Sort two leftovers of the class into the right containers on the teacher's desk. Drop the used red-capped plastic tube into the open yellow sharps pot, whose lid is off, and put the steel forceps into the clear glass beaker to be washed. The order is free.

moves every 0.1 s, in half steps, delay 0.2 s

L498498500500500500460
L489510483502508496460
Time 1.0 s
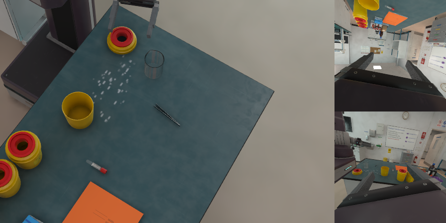C567 R338846478585510449455464418110e309788535 L492842458481513403597489479110e477776523

L477528454505518492460
R498500500 L466544434513530483460
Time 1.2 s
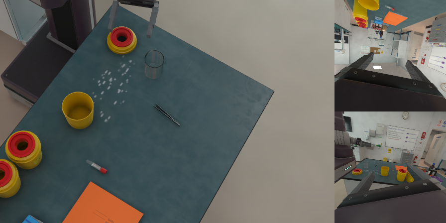C567 R338846478585510449455464418110e309788535 L491842457480513403597489479108e477776523

L461550427522542469474
L458552431527548458500
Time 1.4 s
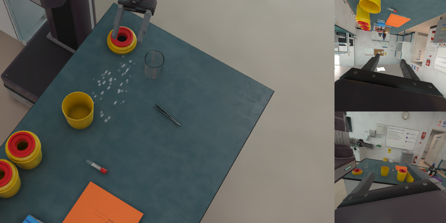C567 R338846478585510449455464418110e309788535 L489845454475515404595487473070e479777519

L462552437527548452500
L466550440527544450500
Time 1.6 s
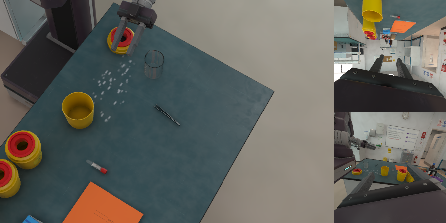C567 R338846478585510449455464418110e309788535 L484852444460528413586478453044e479778512

R498498502 L468550440527542448500
L468552438528542446500
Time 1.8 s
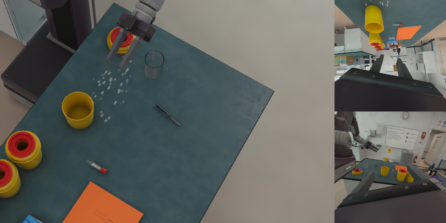C567 R338846477585510449455464418110e309788535 L481856439453540421575471441044e477778505

L472554434526540446500
L474554430524538443500
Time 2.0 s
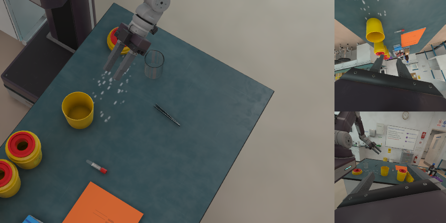C567 R338846477585510449455464418110e309788535 L477863430451560437554465423044e473777498

L475552426520538441500
L475554424518536439500
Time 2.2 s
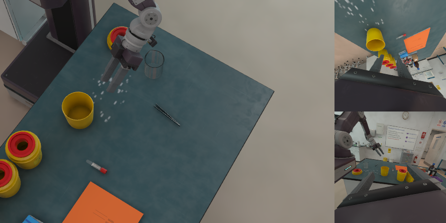C567 R338846477585510449455464418110e309788535 L474869423455575451534464413044e469777491

L475554420516536439500
L477556416514536437500
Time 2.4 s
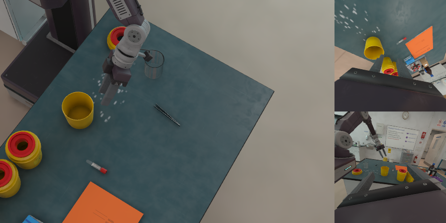C567 R338846477585510449455464418110e309788535 L472875415466586463514465407044e464779484

L478562412512536437500
L480568412510536437500
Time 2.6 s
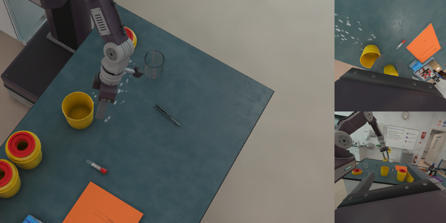C567 R338846477585510449455464418110e309788535 L469881407481594472494471405044e459782476

L484576413508536438500
L491584419506532444500
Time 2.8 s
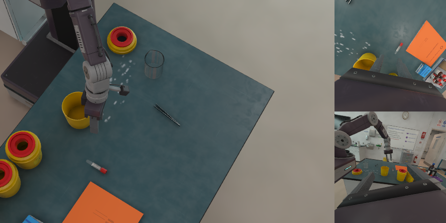C567 R338846477585510449455464418110e309788535 L467888397500598479475479405044e452788467

L497592430503528452500
L501588448500520466500
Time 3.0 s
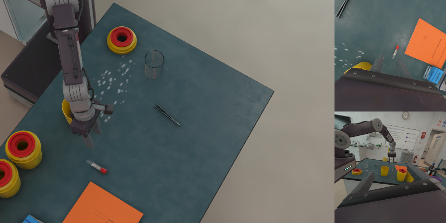C567 R338846477585510449455464418110e309788535 L465895390513597481463487408044e446798459

L508578468497510482500
L511560485497504492500
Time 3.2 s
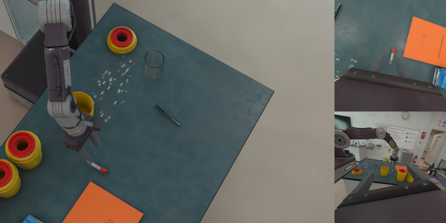C567 R338846477585510449455464418110e309787535 L465907381530593481450498413044e440811452

L508540495
L504520498
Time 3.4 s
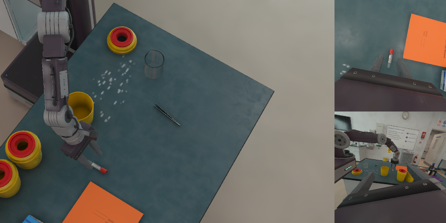C567 R338846477585510449455464418110e309787535 L465915378534592480448501415044e438821449

L502506500
hold
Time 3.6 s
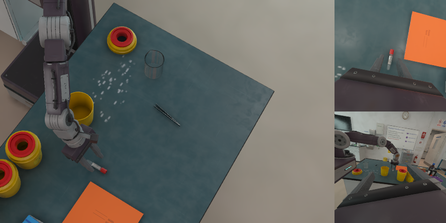C567 R338846477585510449455464418110e309787535 L466919378535591479447501415044e438826449

hold
hold
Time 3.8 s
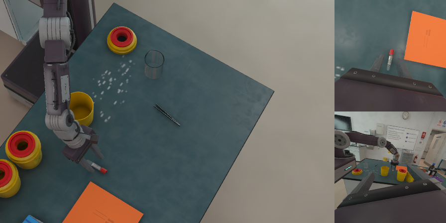C567 R338846477585510449455464418110e309787535 L466919377535591479447500415044e438828449

hold
L502496504
hold
L500496504
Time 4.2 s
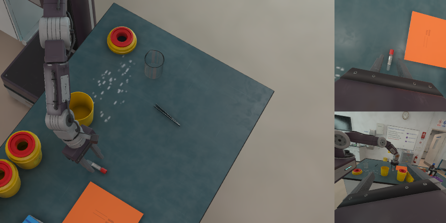C567 R338846477585510449455464418110e309787535 L466919377535591479447500415044e438828449

hold
hold
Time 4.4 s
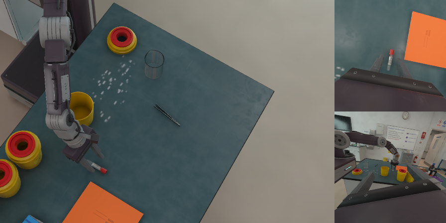C567 R338846477585510449455464418110e309787535 L466919378535591479447500415044e439827449

L500500502500500500488
L502514498500498500500
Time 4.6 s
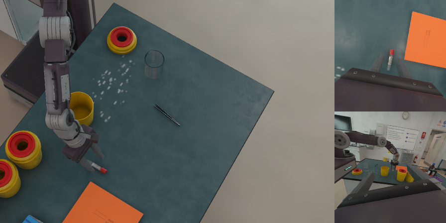C567 R338846477585510449455464418110e309787535 L466919378535591479447500415044e439827449

L504526494
L506528494
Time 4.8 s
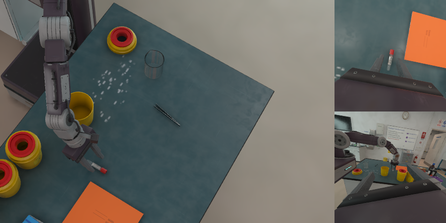C567 R338846477585510449455464418110e309787535 L466919378535591479447500415044e439827449

L504522496
L502512500
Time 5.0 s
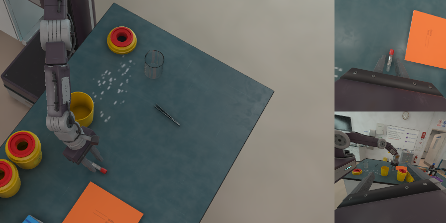C567 R338846477585510449455464418110e309787535 L467922377535591479448500414032e439832449

L502504502
hold
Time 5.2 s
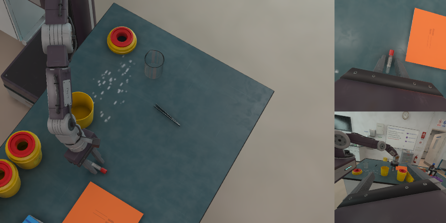C567 R338846477585510449455464418110e309787535 L467925376535591479448501414032e439836449

L500498502
hold
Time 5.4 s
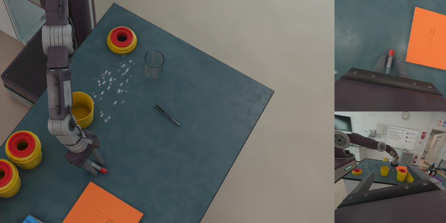C567 R338846477585510449455464418110e309787535 L468926376535591479448500414032e439837449

L500498502500500500476
hold
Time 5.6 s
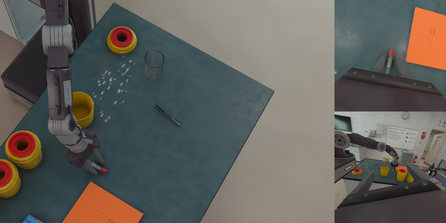C567 R338846477585510449455464418110e309787535 L468926376535591479448500414032e439838449

hold
hold
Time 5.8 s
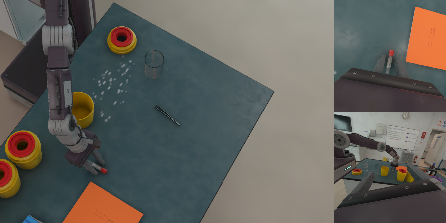C567 R338846477585510449455464418110e309787535 L468926376535591479448500415032e439838449

hold
hold
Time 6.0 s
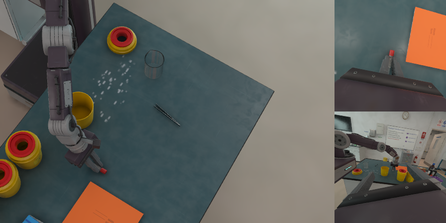C567 R338846477585510449455464418110e309787535 L468926376535591479448500415012e439838449

hold
hold
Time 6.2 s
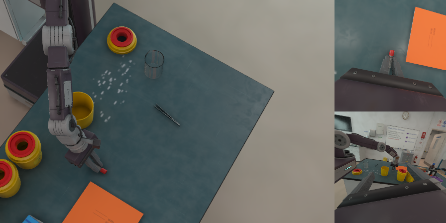C567 R338846477585510449455464418110e309787535 L468926376535591479448500415012e439838449

L498476506
L495452512
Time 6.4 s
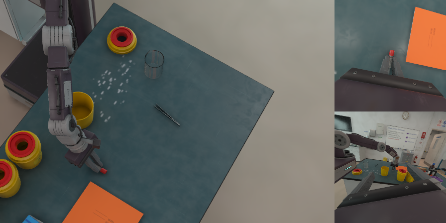C567 R338846477585510449455464418110e309787535 L468926376535591479448500415012e439838449

L492420524500500502500
L488398535502498504500
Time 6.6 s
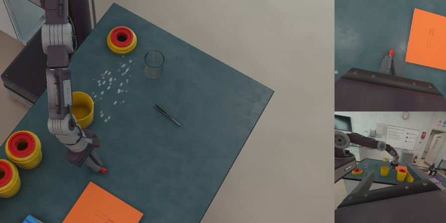C567 R338846477585510449455464418110e309788535 L467923376535591479448500415012e439836449

L480390555502498506500
L475398575502498506500
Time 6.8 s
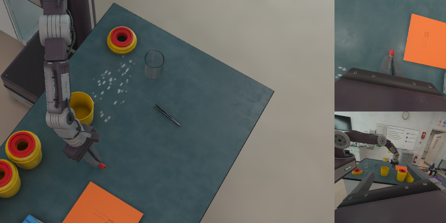C567 R338846477585510449455464418110e309788535 L467914379534591478448499415012e439824449

L468422598504498506500
L461448614508498507500
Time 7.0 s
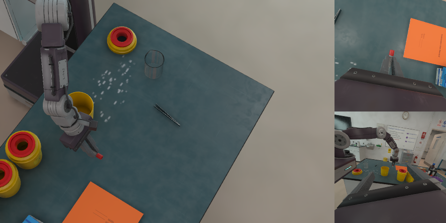C567 R338846477585510449455464418110e309788535 L465906382533592478448498414012e438810452

L456474621509498509500
L458494622509500509500
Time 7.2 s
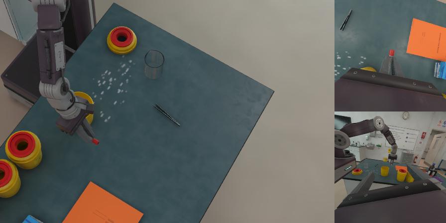C567 R338846477585510449455464418110e309788535 L461896395531593479449497414012e437796459

L463504608510500507500
L470506584508500505500
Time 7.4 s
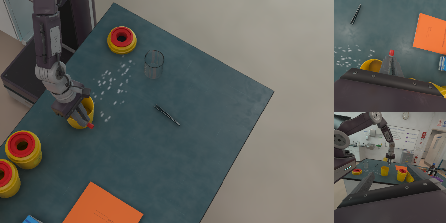C567 R338846477585510449455464418110e309788535 L456894408528594481449498414012e436787465

L485504549506500502500
L495502520504500502500
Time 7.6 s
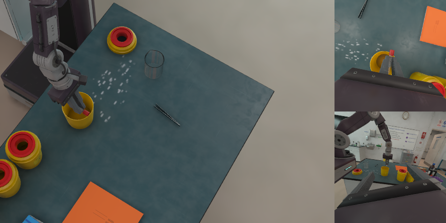C567 R338846477585510449455464418110e309788535 L452894418526595483448499414012e434781470

hold
hold
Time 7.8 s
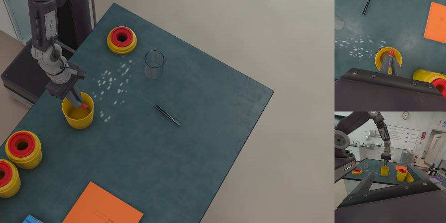C567 R338846477585510449455464418110e309788535 L451894422526595484448500414012e433779472

hold
hold
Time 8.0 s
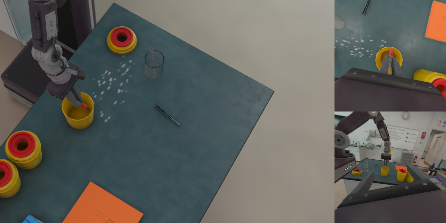C567 R338846477585510449455464418110e309788535 L451895422525596485449500414012e434779472

L500526502
L500554502
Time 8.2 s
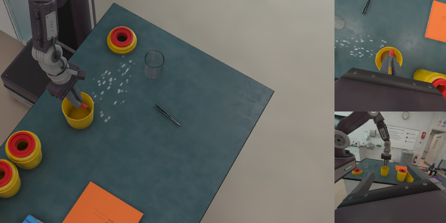C567 R338846477585510449455464418110e309788535 L451895422525596485449500414012e434779472

L500570500
L500572500
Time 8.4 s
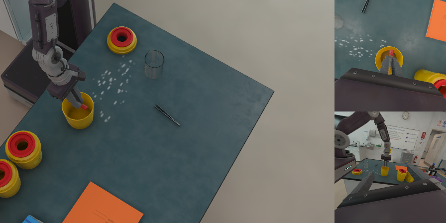C567 R338846478585510449455464418110e309788535 L451899422525596485449501414012e434781471

L500564502
L500552504
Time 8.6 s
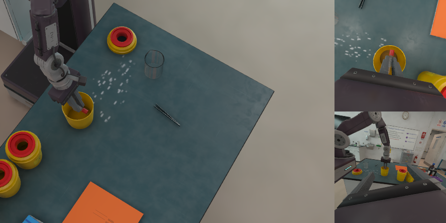C567 R338846477585510449455464418110e309788535 L451906422525596486449501414012e434785466

L500536504
L500524502498500500512
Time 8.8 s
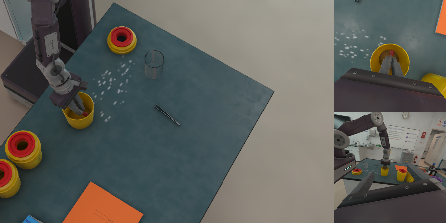C567 R338846477585510449455464418110e309788535 L451913422525596486449501414012e434790462

L500512500
hold
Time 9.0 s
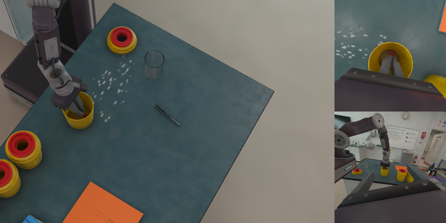C567 R338846477585510449455464418110e309787535 L451917422525596485449500414012e434794460

L500498502
hold
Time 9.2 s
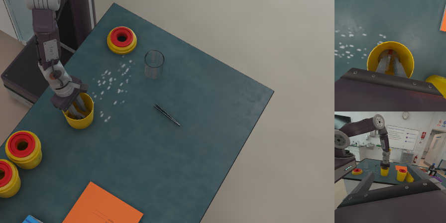C567 R338846477585510449455464418110e309787535 L451918422525596485449500414024e434795459

hold
hold
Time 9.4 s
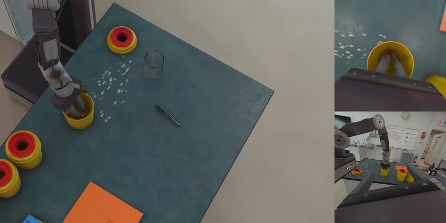C567 R338846477585510449455464418110e309788535 L451918422525596485449500414024e433795459

L500462502
L502422502500500500518
L504392502
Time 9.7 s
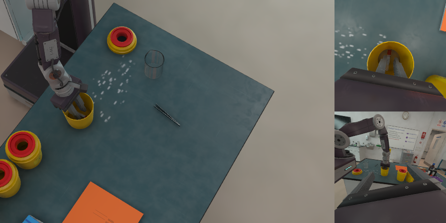C567 R338846477585510449455464418110e309788535 L451918422525596485449500414024e433795459

L514382503498500500500
L546398505498502500500
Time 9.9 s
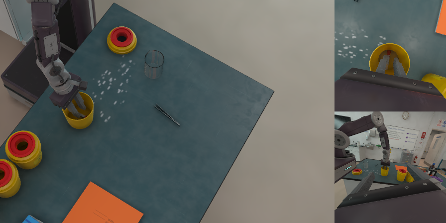C567 R338846477585510449455464418110e309788535 L451913422525596485449500414024e434789463

L582426503498504500500
L610462501500506500500
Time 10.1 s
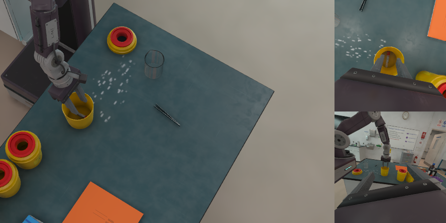C567 R338846477585510449455464418110e309788535 L452898422525595484448499414042e434781470

L624488500502506498500
L628502502502508498500
